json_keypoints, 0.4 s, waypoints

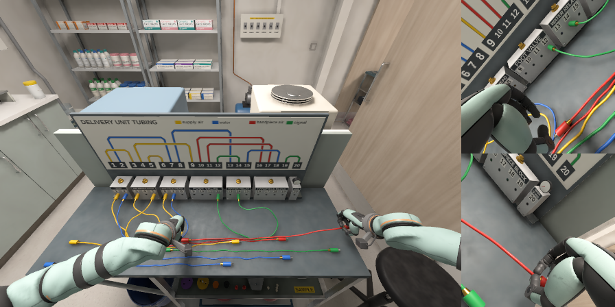R 380 -385 67, 0 0 -100, 100 9 0, 0, tips 15 32 90, 16 45 92, 6 37 53. L 356 166 71, -1 0 -100, -100 0 1, 7, tips 15 -26 90, 15 -53 91, 6 -36 62. Base. Head 0 38. Camera 93 2 641, 77 0 -64, 0 -100 0
{"right": {"points": [380.3, -384.8, 187.2, 370.4, -385.7, 67.2, 390.3, -383.9, 67.2], "thumb": [14.9, 32.0, 90.3], "index": [15.6, 45.2, 91.8], "middle": [5.9, 37.2, 53.3]}, "left": {"points": [357.0, 166.6, 190.6, 342.9, 166.2, 70.7, 369.6, 166.2, 70.5], "thumb": [14.8, -25.5, 89.9], "index": [14.9, -53.3, 91.4], "middle": [5.5, -36.4, 62.1]}, "base": [0.0, 0.0, 0.000], "head": [0.000, 0.662]}

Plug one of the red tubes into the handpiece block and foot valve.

{"right": {"points": [380.3, -391.1, 184.8, 370.3, -391.3, 64.8, 390.3, -389.5, 64.8], "thumb": [15.7, 37.0, 87.6], "index": [16.6, 39.7, 88.8], "middle": [5.8, 37.2, 53.2]}, "left": {"points": [357.0, 160.1, 191.6, 342.7, 160.5, 71.7, 369.7, 160.5, 71.5], "thumb": [14.8, -25.0, 90.4], "index": [15.2, -52.9, 91.3], "middle": [5.5, -36.9, 61.5]}, "base": [0.0, -28.1, 0.007], "head": [-0.001, 0.660]}
